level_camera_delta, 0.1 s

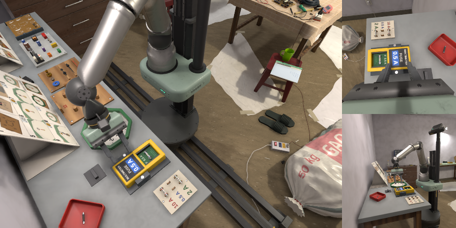R -170 607 303, 33 87 -37, -75 0 -66, 45. Camera 697, -2 80 60, 100 2 0

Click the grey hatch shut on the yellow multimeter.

R452501485503500503506
